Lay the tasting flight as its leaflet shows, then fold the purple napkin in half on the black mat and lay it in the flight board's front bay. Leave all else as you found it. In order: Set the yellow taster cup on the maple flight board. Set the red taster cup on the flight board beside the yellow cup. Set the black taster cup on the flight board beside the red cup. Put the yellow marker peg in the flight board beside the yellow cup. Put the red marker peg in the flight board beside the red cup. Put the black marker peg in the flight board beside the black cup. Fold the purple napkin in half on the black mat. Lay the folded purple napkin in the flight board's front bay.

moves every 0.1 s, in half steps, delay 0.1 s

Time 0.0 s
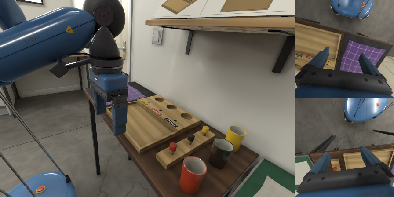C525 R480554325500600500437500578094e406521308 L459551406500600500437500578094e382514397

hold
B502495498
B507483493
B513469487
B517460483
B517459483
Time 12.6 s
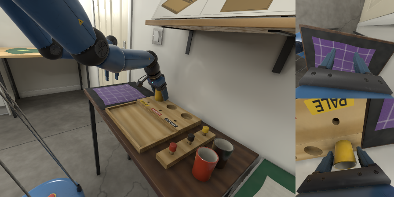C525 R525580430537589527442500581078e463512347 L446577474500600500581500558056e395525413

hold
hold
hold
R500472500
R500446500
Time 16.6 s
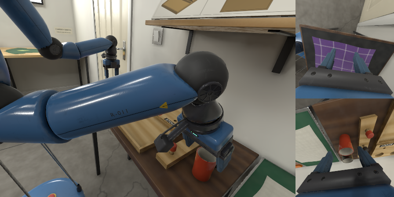C525 R543566317536589526441500581078e442533296 L446577474500600500581500558056e395525413

R532516526
R516530513
R506544503
R500552500
R498550500
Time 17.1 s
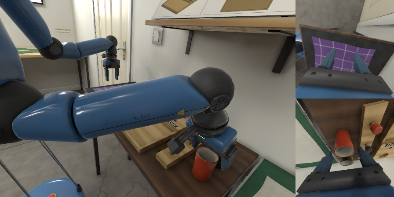C525 R549574322536589527441500581078e449532298 L446577474500600500581500558056e395525413

R500542500
R500524500
hold
hold
R498498500500500500466
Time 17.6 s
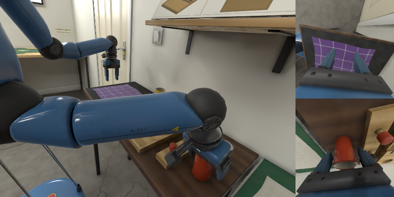C525 R549582322536589527441500581078e448532297 L446577474500600500581500558056e395525413

hold
R500500500
hold
hold
hold
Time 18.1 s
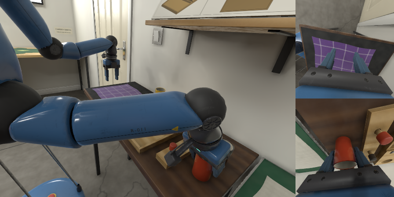C525 R548582322536589527441500581058e448532297 L446577474500600500581500558056e395525413

hold
hold
R500472500
R500446502
R500432512
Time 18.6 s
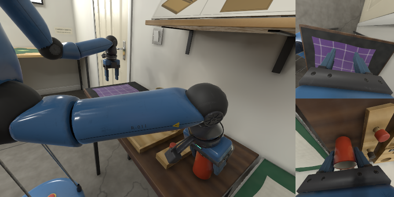C525 R548578322536589527441500581058e448532297 L446577474500600500581500558056e395525413

R497432526
R495450550
R492472574
R491490590
R491498600
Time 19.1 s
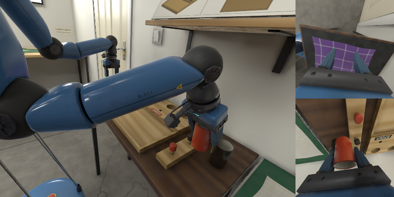C525 R547565335536589526441500581058e450532300 L446577474500600500581500558056e395525413

R491500602
R489500602
R489500600
R489500600
R489500602
